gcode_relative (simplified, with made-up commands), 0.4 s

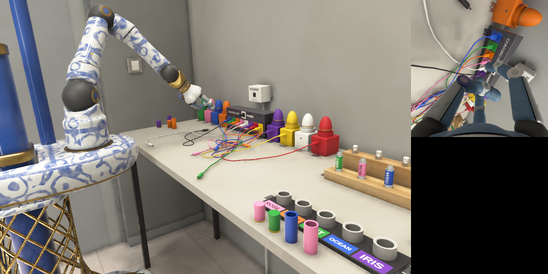R 610 107 129, 70 -5 -72, 69 -25 68, 31, tips 0 28 103, 18 10 146, -19 11 146. Base. Camera -63 -1060 360, 47 85 -26, 86 -50 -7

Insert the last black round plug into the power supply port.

G91 G1 X-47.8 Y62.0 Z2.5 A-2.0 B11.6 C-5.1 S31.6
